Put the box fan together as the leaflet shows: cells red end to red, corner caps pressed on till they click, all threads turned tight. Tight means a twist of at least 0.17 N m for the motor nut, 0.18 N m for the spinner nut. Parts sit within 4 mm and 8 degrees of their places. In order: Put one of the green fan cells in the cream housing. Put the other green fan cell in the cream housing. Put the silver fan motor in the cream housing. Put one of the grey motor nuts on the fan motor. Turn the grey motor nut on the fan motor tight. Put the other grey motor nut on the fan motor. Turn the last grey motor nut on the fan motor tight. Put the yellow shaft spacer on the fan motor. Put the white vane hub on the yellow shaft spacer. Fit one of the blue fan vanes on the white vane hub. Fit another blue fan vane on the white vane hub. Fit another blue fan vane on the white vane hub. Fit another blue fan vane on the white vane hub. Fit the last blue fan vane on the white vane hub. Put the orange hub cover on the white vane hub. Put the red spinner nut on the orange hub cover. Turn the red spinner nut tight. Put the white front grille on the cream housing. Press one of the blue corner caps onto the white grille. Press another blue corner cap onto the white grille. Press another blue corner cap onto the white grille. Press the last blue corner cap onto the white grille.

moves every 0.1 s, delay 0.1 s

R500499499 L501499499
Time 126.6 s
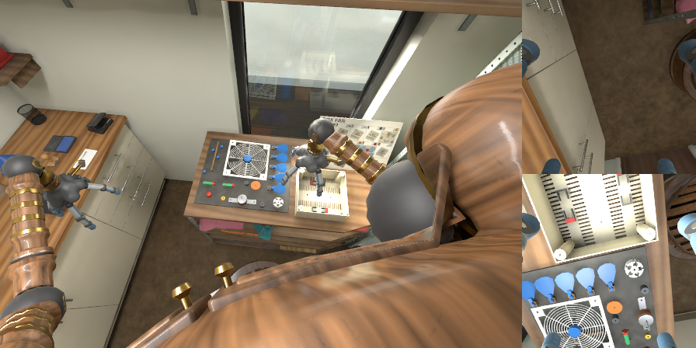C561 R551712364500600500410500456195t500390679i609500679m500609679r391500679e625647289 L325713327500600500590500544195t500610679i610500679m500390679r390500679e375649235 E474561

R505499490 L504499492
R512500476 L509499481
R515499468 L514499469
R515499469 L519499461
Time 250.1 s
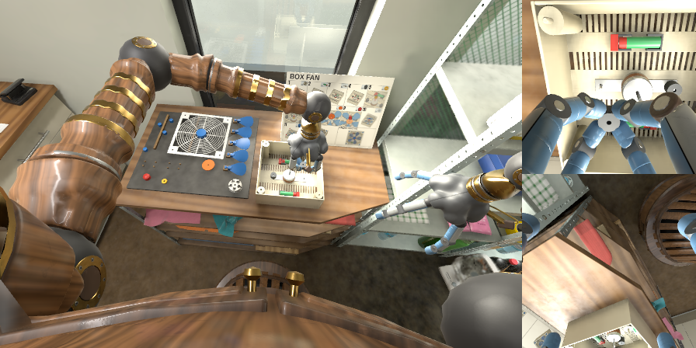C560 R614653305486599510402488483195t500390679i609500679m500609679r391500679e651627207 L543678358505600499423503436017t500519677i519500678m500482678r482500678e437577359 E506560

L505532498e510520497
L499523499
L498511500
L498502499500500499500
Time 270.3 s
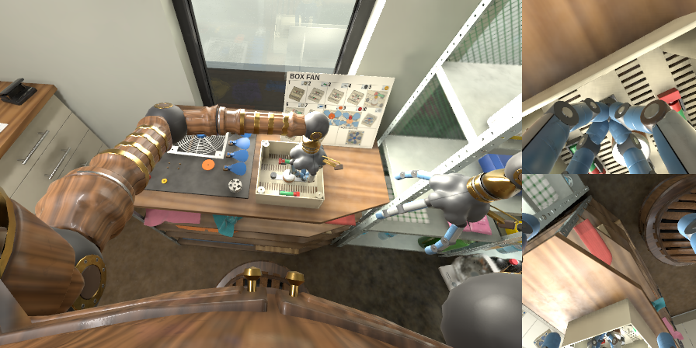C560 R614653305486598510402488483195t500390679i609500679m500609679r391500679e651627207 L546693358507600499520498402007t500513679i512500679m500487679r487500679e438612349 E506560

hold
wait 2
L499505499
L499510499500503500500
L499507499502521500500
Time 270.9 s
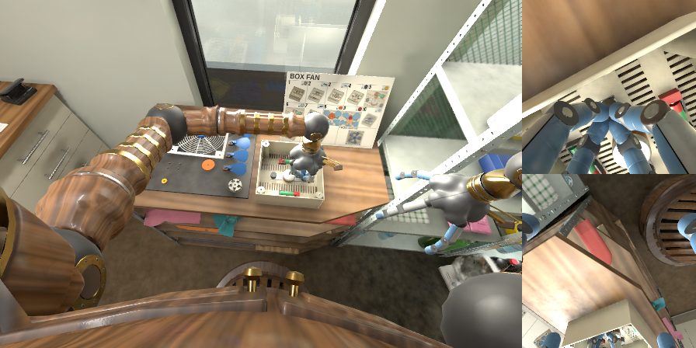C560 R614653305486598510402488483195t500390679i609500679m500609679r391500679e651627207 L546695358507600500520498402006t500513679i512500679m500488679r487500680e438613349 E506560

L499506498503540500500e503487506
L499506498503548500500e504482508
L498506498503550500500r502499499e504482508
L498506498503550500500e505484507
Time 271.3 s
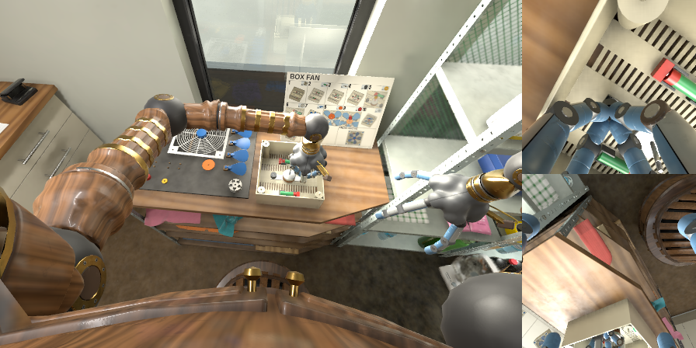C560 R614653305486598510402488483195t500390679i609500679m500609679r391500679e651627208 L547695359507600500461503408006t500513679i512500679m500488679r487500679e439607352 E506560

L498506498503549500500e506485506
L498505498503549500500e507486505
L498505499503548500500e506488504
L498505499503547500500r503500499e507487504
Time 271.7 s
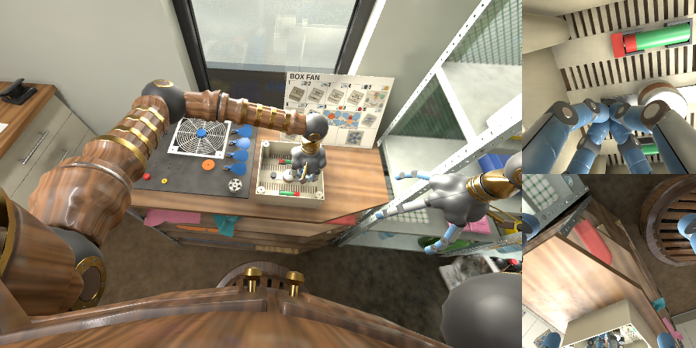C560 R614653305486598510402488483195t500390679i609500679m500609679r391500679e651627208 L547695358508600500409507460006t500513679i512499678m499487679r487500680e440599355 E506560

L498505499504547500500i500501501r504500498e508487504
L498505499504547500500e509487504
L498506499504547500500r505500497
L499506500504548500500r504500498
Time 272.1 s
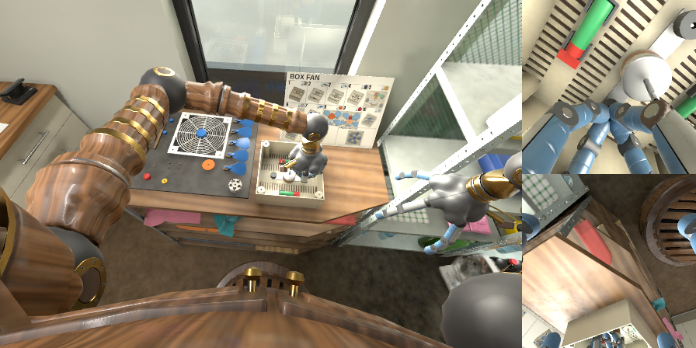C560 R614653305486598510402488483195t500390679i609500679m500609679r391500679e651627208 L547695358508600499405507530006t500512679i511499678m499487679r486500680e442592357 E506560

L499505500504548500500e507491502
L499506500504547500500i502501502r505500497e508490502
L499506500504547500500r506500497e507490502
L499505500504547499500e506491502
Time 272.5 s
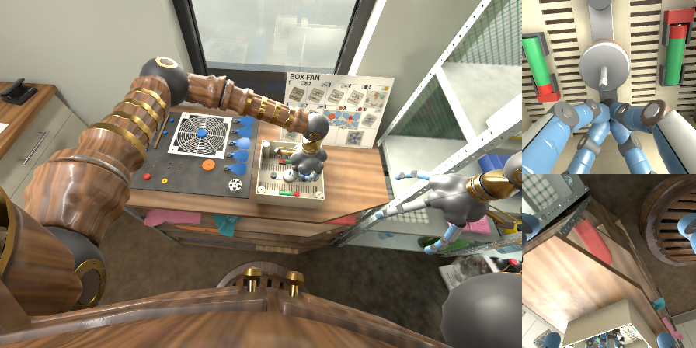C560 R615653305486599510402488483195t500390679i609500679m500609679r391500679e651628208 L547695358507600499450504586006t500513679i510500678m499487679r486500680e445587358 E506560

L499505500503547499500i503501503r507500497e505494501
L499505499503547499500e505493501
L499506499503547499500r507500496e507491501
L499506499503547499500i504501503r508500496e509489501
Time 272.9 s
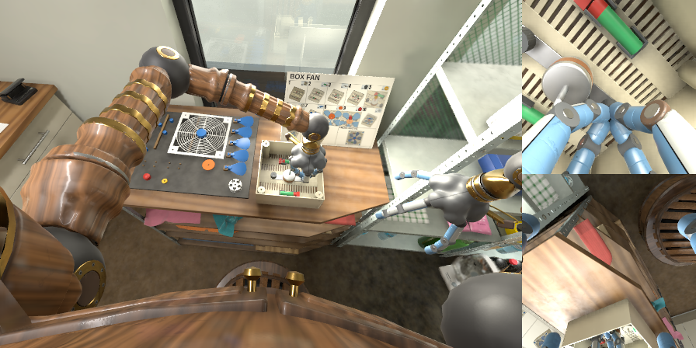C560 R614653305486599510402488483195t500390679i609500679m500609679r391500679e651627208 L546695358507600500520499598006t500513679i510500678m499487679r486500680e447581359 E506560

L499506499504547499500i504502503r508499496e509490501
L499504498503540499500r508499495e506494501
L499499499501521499500i505503503r509499495e502498500
L499495499500499500500e494509499
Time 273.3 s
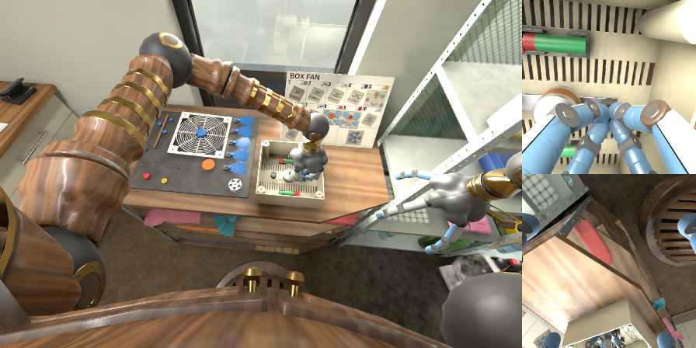C560 R614653305486598510402488483195t500390679i609500679m500609679r391500679e651627208 L546694358507600500573495568007t500513679i510499679m499486680r488500679e449575360 E506560

L499496500498475500500r502500499e487528497
L498499498497459500500i499500499r500500501e486531496
L498498499497454500500i498499498r499500500
L499499499497453500500i498499498e497514497
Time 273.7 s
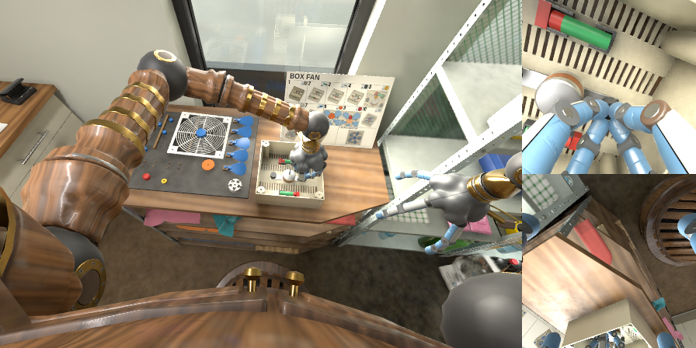C560 R614653305486599510402488483195t500390679i609500679m500609679r391500679e651627207 L546693358507600499538498592006t500513679i514501680m500487679r488500679e445583358 E506560

L499500498497453500500
L500499499497454500500i498500499r501500500e498510498
L499500499497454500500
L499500500497453501500
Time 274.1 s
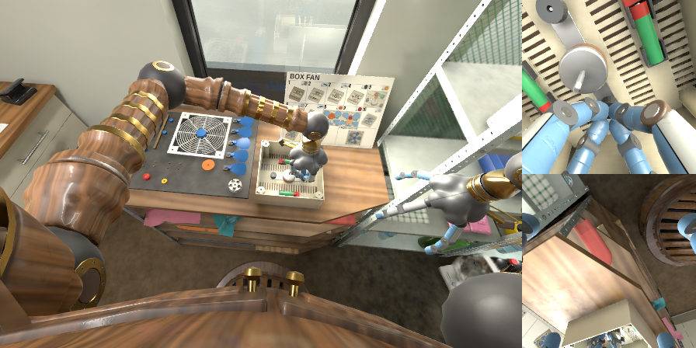C560 R614653305486598510402488483195t500390679i609500679m500609679r391500679e651627207 L546693358507600499467503594006t500512679i513500680m500487679r487500679e442589357 E506560

L499499499497453500500e499514496
L499500498497454500500
L499499499497454500500e499514496
L499500499497454500500
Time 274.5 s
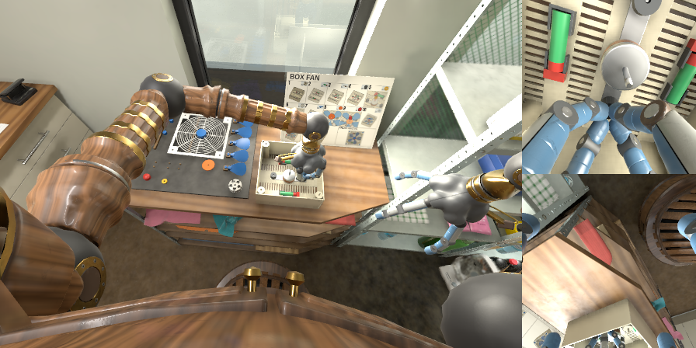C560 R614653305486598510402488483195t500390679i609500679m500609679r391500679e651627207 L546694358507600499413507548006t500512679i513500680m500487679r487500680e440596356 E506560

L499499500497454500500e499515495
L499500499496453500500
L499500499496452500500e500517494
L499500499497452501500
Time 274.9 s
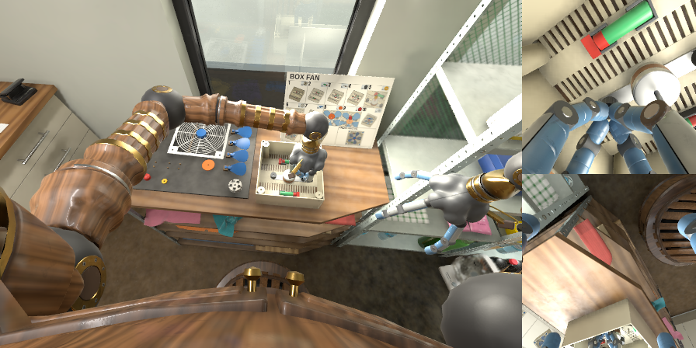C560 R614653305486598510402488483195t500390679i609500679m500609679r391500679e651627207 L546694358507600499403507477006t500512679i513500680m500487679r487500680e439603353 E506560

L500499499497452500500e500518493
L499500499497451500500
L498499499497451500500e500519491
L499499499497452500500
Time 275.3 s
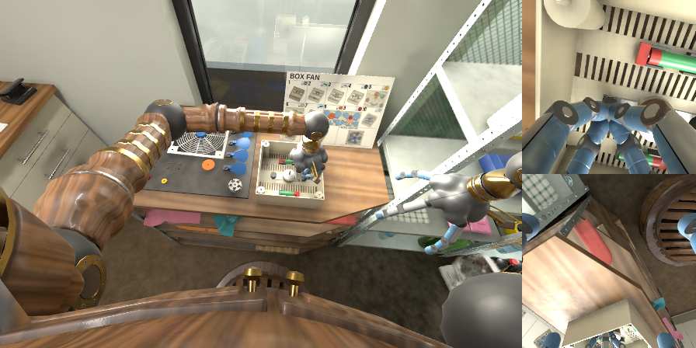C560 R614653305486598510402488483195t500390679i609500679m500609679r391500679e651627207 L546693358507600499446503416006t500512679i513500680m500487679r487500680e438611350 E506560

L499500499497452500500e502519490
L499500499497452500500
L499499499498466500500
L499500499499487500500
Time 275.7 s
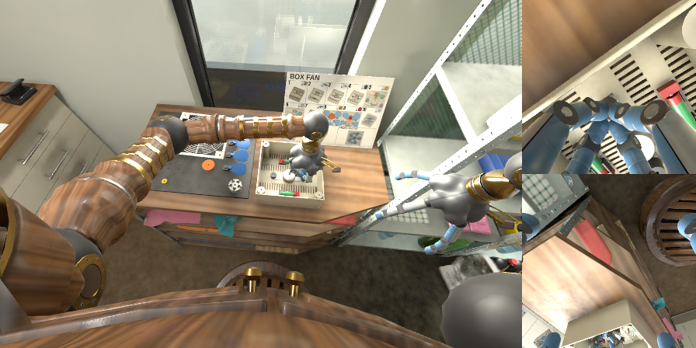C560 R614653305486598510402488483195t500390679i609500679m500609679r391500679e651627207 L546694358507600499515498401006t500512679i513500680m500487679r487500680e437620345 E506560

hold
hold
L499505498
L499510498501504500500e503500501
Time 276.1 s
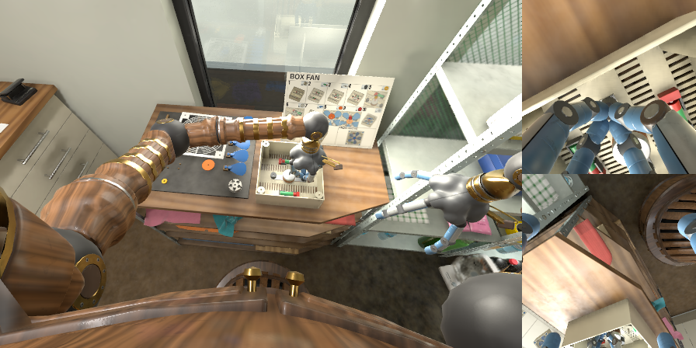C560 R614653305486598510402488483195t500390679i609500679m500609679r391500679e651627207 L546694358507600499520498402006t500512679i513500680m500487679r487500680e438622344 E506560

L499507499502521500500e503490506
L499506499503540500500e503484509
L499506499503548500500m501499501e503482510
L499506499503549500500e503482510
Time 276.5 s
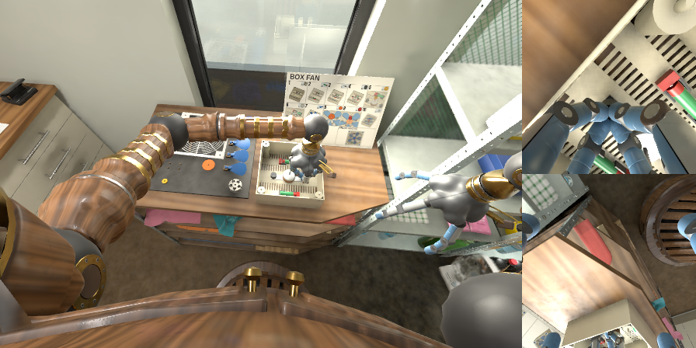C560 R614653305486598510402488483195t500390679i609500679m500609679r391500679e651628208 L547695358507600500479502402004t500512679i512500679m499489678r487501680e438618347 E506560

L499506499503549500500r502499499e504482509
L498506499503550500500i499500500e504483508
L498506499503550500500e505483508
L498506499503549500500i499500500m502499501r503498498e506484507
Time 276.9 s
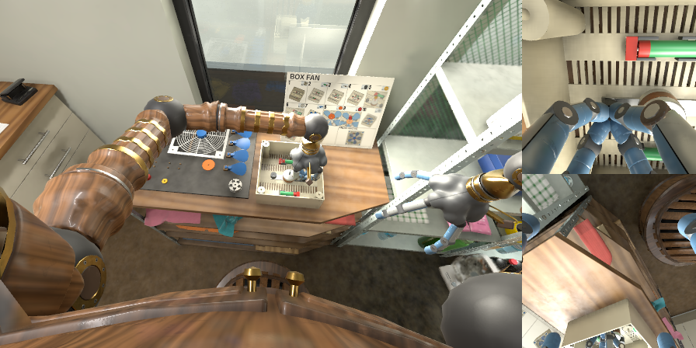C560 R614653305486598510402488483195t500390679i609500679m500609679r391500679e651627208 L547695358508600500418506443004t500512679i512500679m499489679r487501680e438608351 E506560

L498506499504549500500m501499501e506485506
L499506499504549500500m501500500r504499498e506486505
L499505499504548500500r503500499e507487505
L499505500504547500500i500500501r502500499e506488504
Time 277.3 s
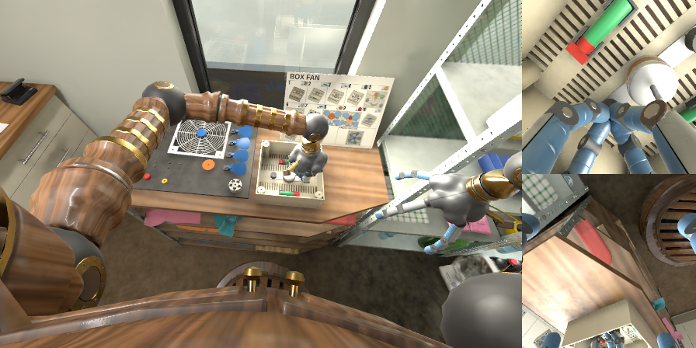C560 R614653305486598510402488483195t500390679i609500679m500609679r391500679e651628208 L547695358507600499401507515005t500512679i511500678m499488679r486500680e440600355 E506560

L499506500504547500500e506487504
L499506500504547500500e507487504
L499506500503547500500e506489503
L499506500503547499500i501500502e504491502
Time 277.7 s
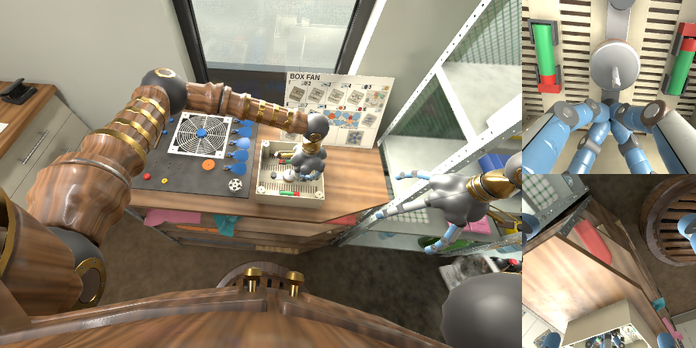C560 R615653305486598510402488483195t500390679i609500679m500609679r391500679e651627208 L547695358507600500436505577005t500512679i511500678m499488679r486500680e442593357 E506560

L499506500504547499500e505491502
L499506499504547499500m502500500e506491502
L499506499503547499500e506492502
L499506499503548499500e505495501
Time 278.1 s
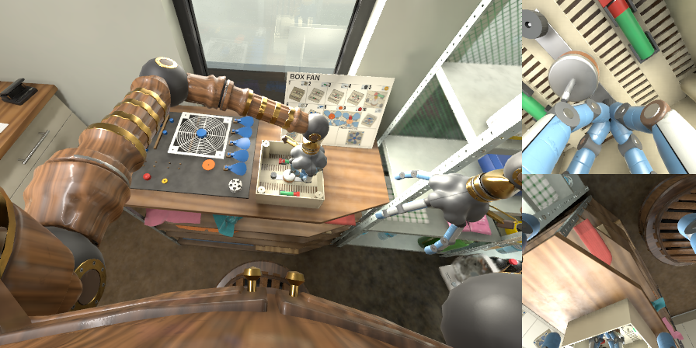C560 R615653305486598510402488483195t500390679i609500679m500609679r391500679e651627208 L546695358507600500503500600005t500513679i511500679m499488679r486500680e444587358 E506560

L499506499503548499500i502500502e506495501
L499506499503547499500m503501500e507494501
L499504499503538499500e505494501
L499498499502519499500m504501500e502495501
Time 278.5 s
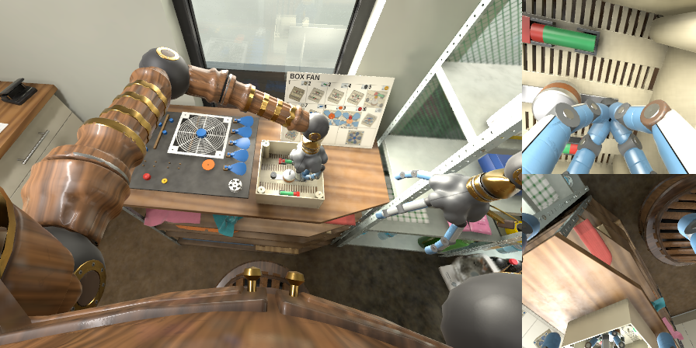C560 R614653305486598510402488483195t500390679i609500679m500609679r391500679e651627208 L546695358507600499568496574005t500512679i510499679m499488679r486500680e446582359 E506560

L499496500500496500500i503502501
L499496500498472500500i501501500m501501499
L499497499497458499500i499500499e496510498
L498499499497454500500m499501500
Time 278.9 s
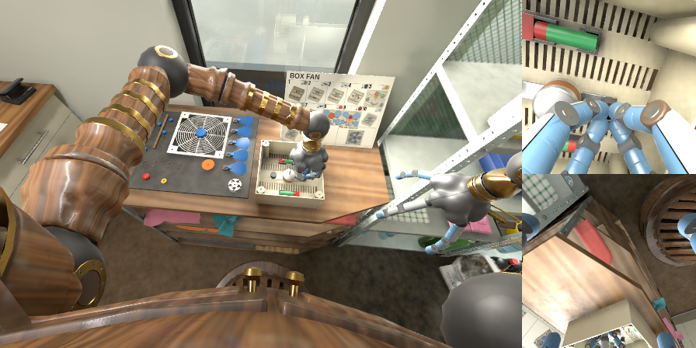C560 R614653305486599510402488483195t500390679i609500679m500609679r391500679e651627207 L546693358507600499552497585006t500513679i513500680m501487679r487500679e445581359 E506560

L498500499497454500500m499501500e498511498
L500500498497454500500
L500499499497453500500i499500499e498511498
L499499500497453500500
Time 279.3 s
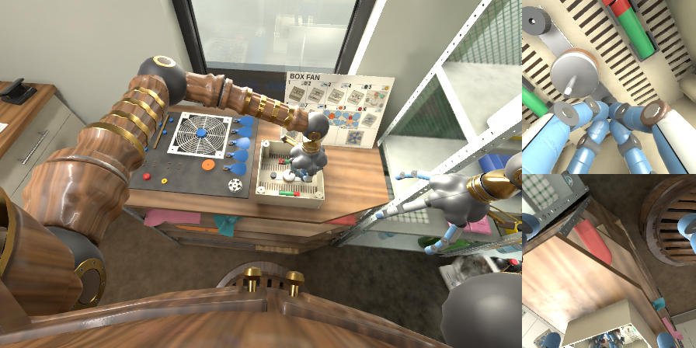C560 R614653305486598510402488483195t500390679i609500679m500609679r391500679e651627207 L546694358507600499483502598006t500512679i513500680m500487680r487500679e443586358 E506560

L499499499497454500500e498512497
L498500498497454501500
L499500499497454500500e498515496
L499500499496454500500
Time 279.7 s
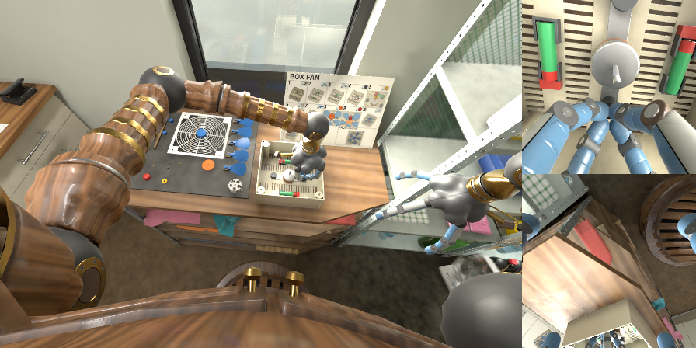C560 R614653305486599510402488483195t500390679i609500679m500609679r391500679e651627207 L546694358507600500422506562006t500512679i513500679m500487679r487500679e442592357 E506560

L499499500497453500500e499513496
L499500499497453500500
L499500499497453500500e499515495
L499500499497452500500
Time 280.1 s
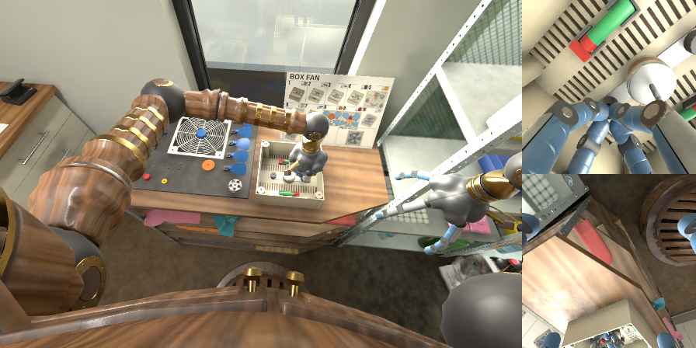C560 R614653305486598510402488483195t500390679i609500679m500609679r391500679e651627207 L546694358507600499400507493006t500512679i513500679m500487679r487500679e440599355 E506560

L499499499496452500500e499517494
L499499499496452500500
L499500499497452500500e500518493
L499500499497452501500
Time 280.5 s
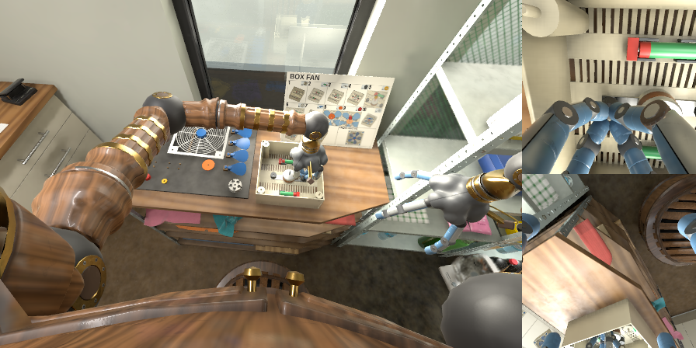C560 R614653305486598510402488483195t500390679i609500679m500609679r391500679e651627207 L546694358507600499432504427006t500512679i513500679m500487679r487500679e438606352 E506560

L499499499497451500500e501520491
L499500499497451500500
L499500499497453500500e501518491
L499499499498469500500
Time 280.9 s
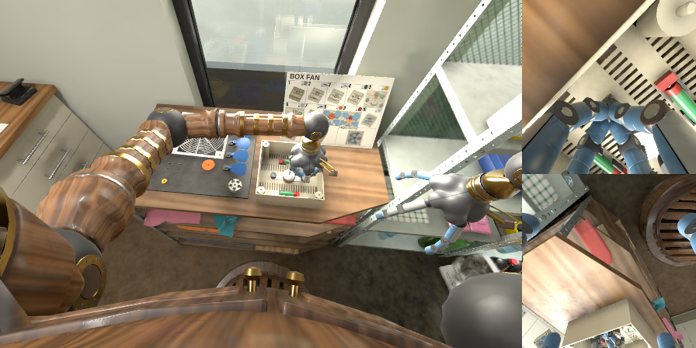C560 R614653305486598510402488483195t500390679i609500679m500609679r391500679e651627207 L546694358507600499501499400006t500512679i513500679m500487679r487500679e438615348 E506560

L499499499500489500500
hold
L499500499500500500500
hold
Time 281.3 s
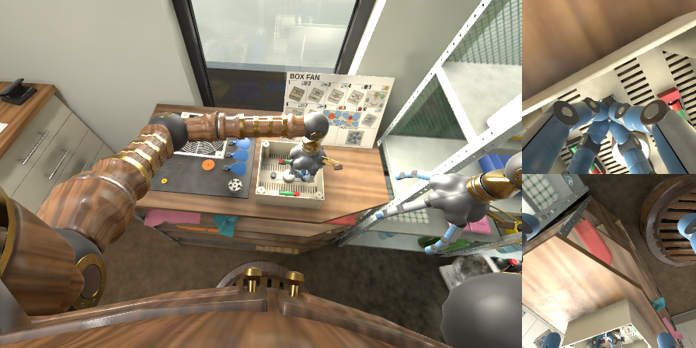C560 R614653305486598510402488483195t500390679i609500679m500609679r391500679e651627207 L546694358507600500520498402006t500512679i513500679m500487679r487500679e437618346 E506560

L499504499
L499509499500502500500
L499508499502517500500
L499506498503537500500e503487507
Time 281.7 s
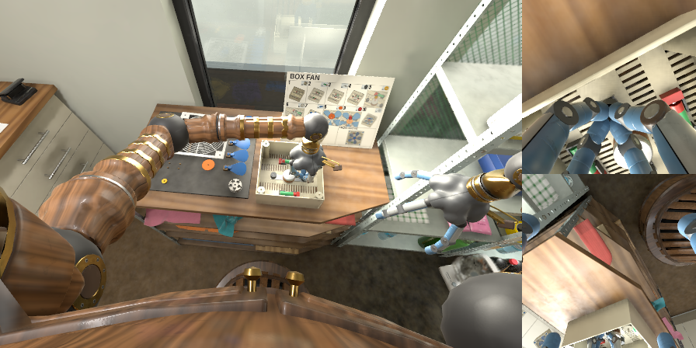C560 R614653305486599510402488483195t500390679i609500679m500609679r391500679e651627208 L546695358507600500516499401004t500512679i513500679m499488679r487500679e438618346 E506560

L499506497503547500500i499500500e504481510
L499506499503550500500m501501500e503481510
L498506498502550500500r502499499e504483508
L498506498502550500500m502500500r502498499e504484507
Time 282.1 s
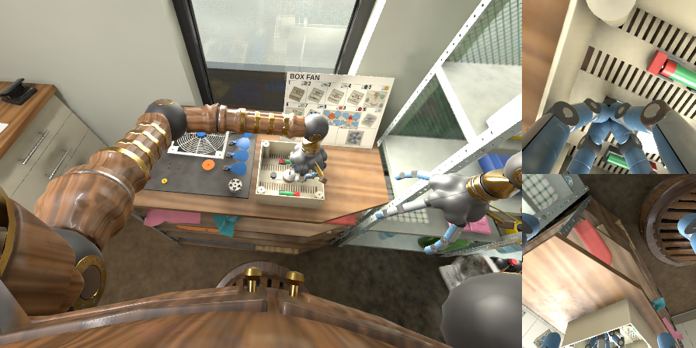C560 R614653305486598510402488483195t500390679i609500679m500609679r391500679e651627208 L547695359507600500448504415005t500513679i512500679m499488679r487501679e438610350 E506560

L498506498503550500500i500501500e505484507
L498505498504550500500m502501500e506483507
L498505499504549501500r503499499e508484506
L498505499503548501500r502500499e509486505
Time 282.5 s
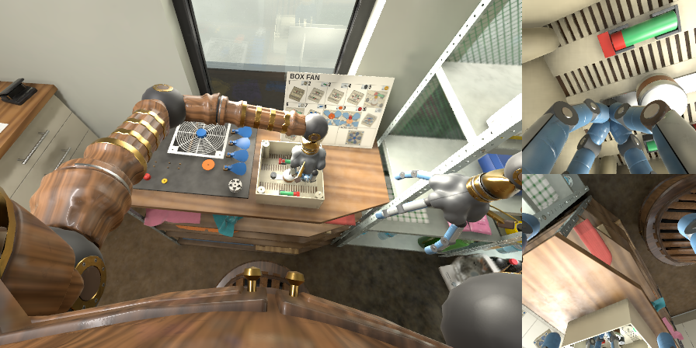C560 R614653305486598510402488483195t500390679i609500679m500609679r391500679e651627208 L547695358508600500404507474005t500512679i511499678m499487679r486500679e439602354 E506560

L498505499503548500500i501502501e506487504
L498505499504548500500r502500499e507487504
L498505499504547500500i501502502e508487504
L499505500504547500500m501501499r503500499e507489503
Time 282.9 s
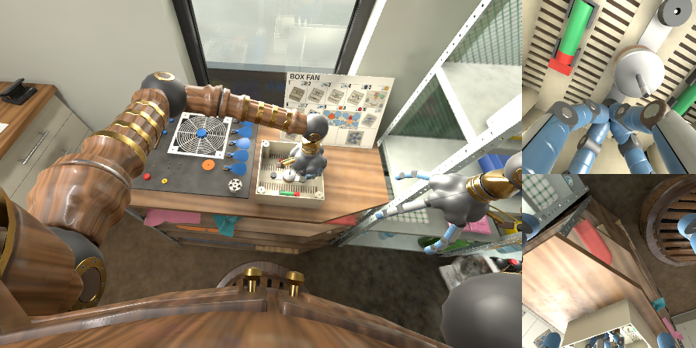C560 R614653305486598510402488483195t500390679i609500679m500609679r391500679e651627208 L547695358507600499411507546005t500512679i511499678m499487680r486500680e441595356 E506560

L499505500504548500500i502502502e506491502
L499505500504548500500r504500498e506491502
L499506500504547499500i503502502e505491502
L499506500503547499500r505499498e505491502
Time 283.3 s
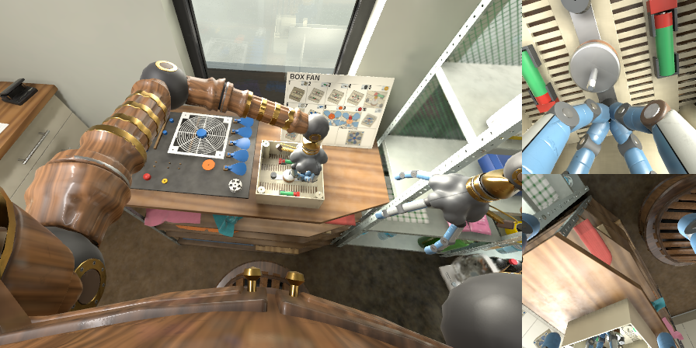C560 R614653305486598510402488483195t500390679i609500679m500609679r391500679e651628208 L547695358507600500465503594006t500512679i510500678m499487680r486500680e444589358 E506560

L499505500503547499500i503502503e506491502
L499505500504547499500r505500497e506494501
L499506499504547499500i504503503r506500497e506494501
L499506499503548499500r506500496e506494501
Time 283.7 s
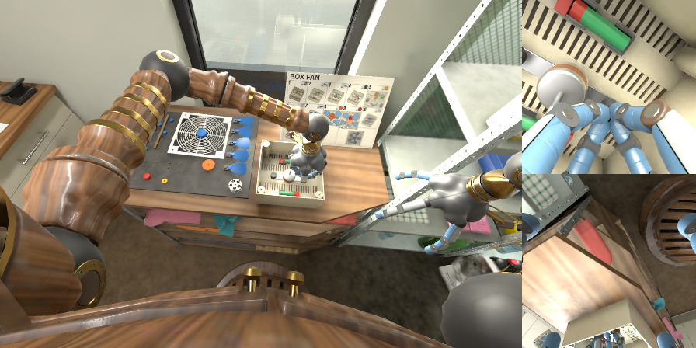C560 R614653305486598510402488483195t500390679i609500679m500609679r391500679e651628208 L546695358507600500535498594006t500512679i510499678m499486680r486500680e446584359 E506560

L499504499503542499500e508489501
L499499499502523499500i505504503r507499496e506489501
L499495500500501500500
L499496500498477500500i505503502r502500499e494511499
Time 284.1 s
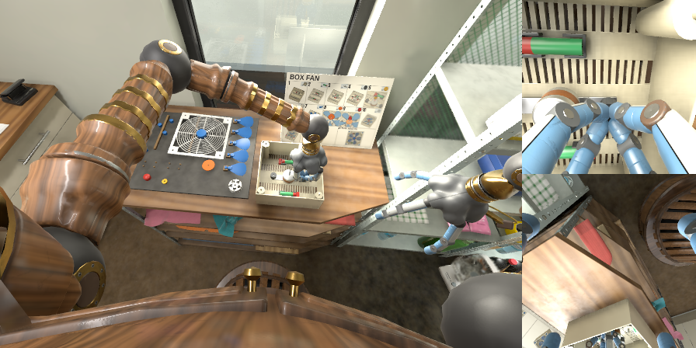C560 R614654305486598510402488483195t500390679i609500679m500609679r391500679e651628207 L546695358507600500574495568007t500513679i512500680m500486680r488500678e448578360 E506560

L499497499497460499500i500500499r500500501e492516498
L498499498497454500500i498499498
L499499499497453500500e498511498
L499500499497453500500i498499499r501500499
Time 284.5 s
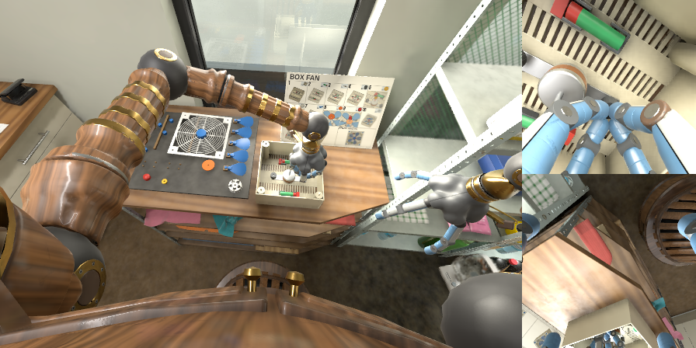C560 R614653305486599510402488483195t500390679i609500679m500609679r391500679e651628207 L546694358507600499522499598006t500513679i514501680m500487679r487500680e445583359 E506560

L500499500497454500500e498511498
L500500499497454500500
L499500499497454501500e499511498
L499499499497454500500
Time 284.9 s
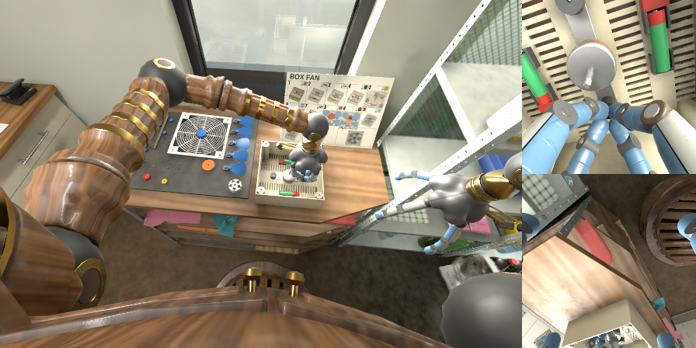C560 R614653305486598510402488483195t500390679i609500679m500609679r391500679e651627207 L546694358507600500452504588006t500512679i514500680m500487679r487500679e443588358 E506560

L499499499497453500500e497512497
L499500499497453500500
L499500499496454500500e498514496
L499500499496454500500
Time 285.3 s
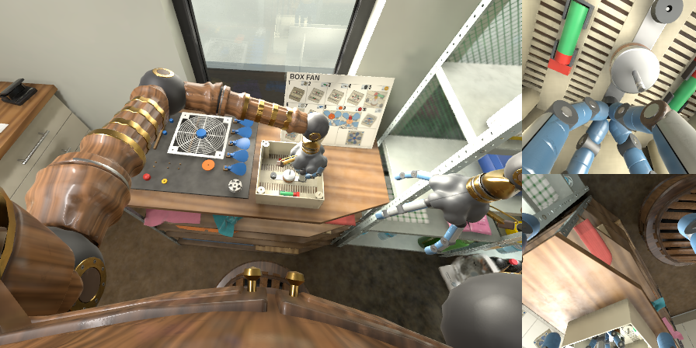C560 R614653305486599510402488483195t500390679i609500679m500609679r391500679e651627207 L546694358507600500406507533006t500512679i514500680m500487679r487500679e441593357 E506560

L499499499497454500500e498514496
L499500499497454500500
L499499500497453500500e499515495
L499499499497452501500
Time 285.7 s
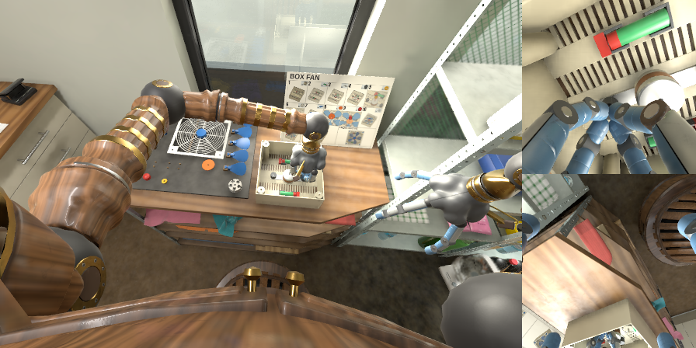C560 R614653305486598510402488483195t500390679i609500679m500609679r391500679e651627207 L546694358507600499408507462006t500512679i514500680m500487679r487500679e439599354 E506560

L499499499497452500500e499517494
L499500499497452500500
L499500499496452500500e499519492
L499500499496451500500
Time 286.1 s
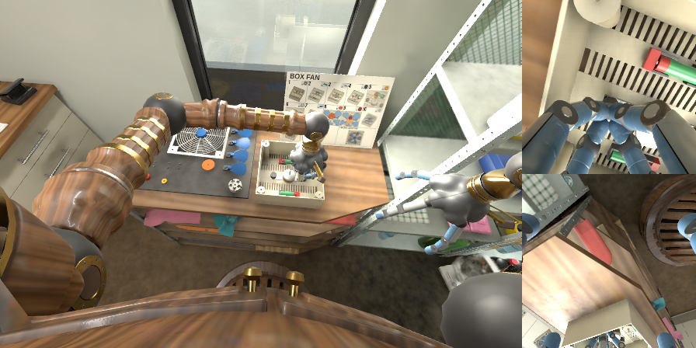C560 R614653305486598510402488483195t500390679i609500679m500609679r391500679e651627207 L546694358507600499459502409006t500512679i514500680m500487679r487500679e438607352 E506560

L498499499497451500500e500519491
L499500499498463500500
L499500499500483500500
hold
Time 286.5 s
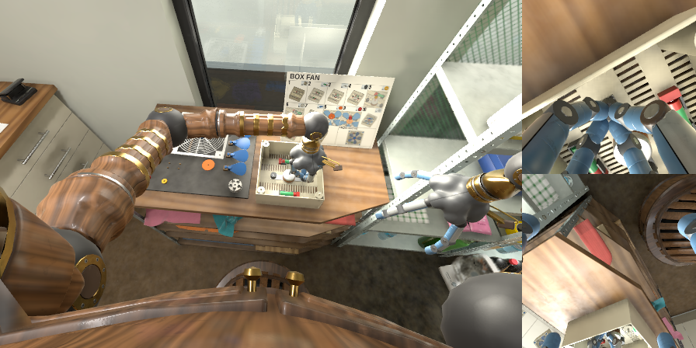C560 R614653305486598510402488483195t500390679i609500679m500609679r391500679e651627207 L546694358507600499520498402006t500512679i514500680m500487679r487500679e438615348 E506560

L499499499
L499499499500501500500
L499502499
L499508499
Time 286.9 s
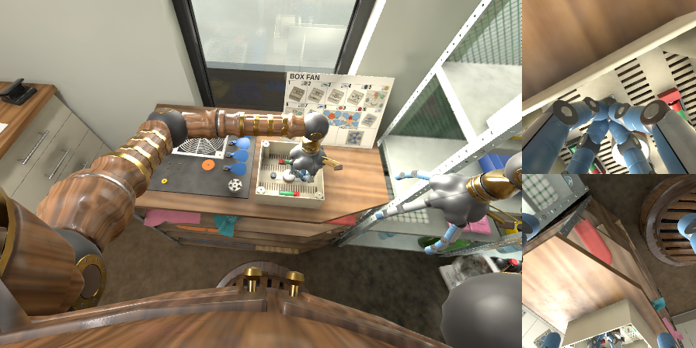C560 R614653305486598510402488483195t500390679i609500679m500609679r391500679e651627207 L546694358507600500520498402006t500512679i514500680m500487679r487500679e437615348 E506560

L499509499501511500500
L499506498502532500500e504488506
L500505497503545500500e504481510
L499506499503549500500i497502498e504482509
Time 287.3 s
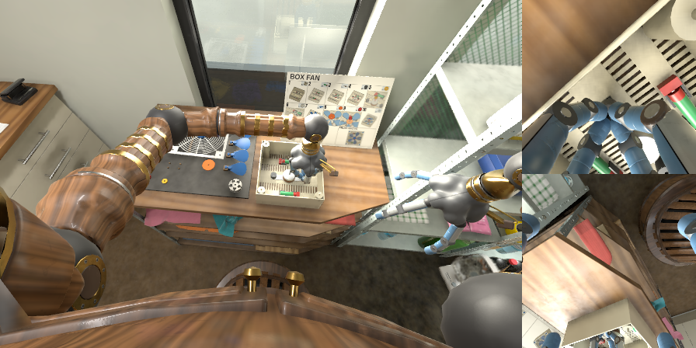C560 R614653305486598510402488483195t500390679i609500679m500609679r391500679e651628208 L547695358507600500490501401005t500513680i514497680m499489678r487503680e438613349 E506560

L499506499502551500500i497504498r501497499e504484507
L499505498503551500500r502496499e505483507
L499505498503550500500i496502498e504485506
L499505499503549500500m502499502r503496499e505487505
